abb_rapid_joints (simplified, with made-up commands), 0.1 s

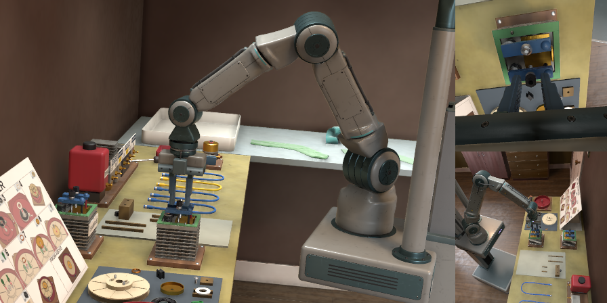R joints -54 29 -36 109 23 49 -97, 487 208 982, 0 0 -100, -97 -23 0, 26. Torso joints 542. Base. Camera -163 1778 1533, 31 -92 -24, -94 -34 8
MoveAbsJ [-54.1,29.4,-36.0,108.7,22.6,49.0,-97.0], v10, fine, tool0;
g_MoveTo 26.1;
Set_torso [542.1];
Set_base [0.0,0.0,0.0];

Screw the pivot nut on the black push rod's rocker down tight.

MoveAbsJ [-54.3,29.3,-36.1,108.9,22.7,48.8,-96.7], v10, fine, tool0;
g_MoveTo 9.1;
Set_base [0.1,0.0,0.0];
